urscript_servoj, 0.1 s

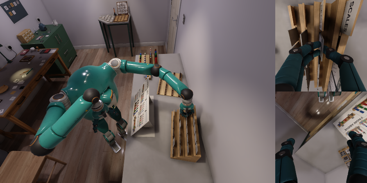R joints 105 57 -50 112 115 -110 -4, 352 -120 366, 0 0 -100, 0 100 0, 126, tips 0 -75 146, 12 74 147, -12 74 147. L joints 85 53 -63 56 -102 86 53, 640 349 155, 16 9 -98, 83 54 18, 0, tips 0 9 146, 12 -7 146, -12 -7 147. Torso joints 475. Base. Camera 779 -223 1041, -49 43 -76, 73 68 -8
servoj([1.8326, 0.9970, -0.8729, 1.9581, 2.0158, -1.9279, -0.0733]) # right
rq_move(0) # right
set_thumb([0.000, -0.075, 0.146]) # right
set_index([0.012, 0.074, 0.147]) # right
set_middle([-0.012, 0.074, 0.147]) # right
servoj([1.4826, 0.9318, -1.0995, 0.9761, -1.7788, 1.4925, 0.9245]) # left
rq_move(255) # left
set_thumb([0.000, 0.009, 0.146]) # left
set_index([0.012, -0.007, 0.146]) # left
set_middle([-0.012, -0.007, 0.147]) # left
set_torso([0.475])
set_base([0.000, 0.000, 0.0000])

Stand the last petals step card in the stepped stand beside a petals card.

servoj([1.8342, 0.9972, -0.8721, 1.9584, 2.0166, -1.9285, -0.0723]) # right
servoj([1.4839, 0.9343, -1.0997, 0.9821, -1.7795, 1.4942, 0.9284]) # left
rq_move(249) # left
set_thumb([0.000, 0.011, 0.146]) # left
set_index([0.012, -0.010, 0.146]) # left
set_middle([-0.012, -0.010, 0.147]) # left
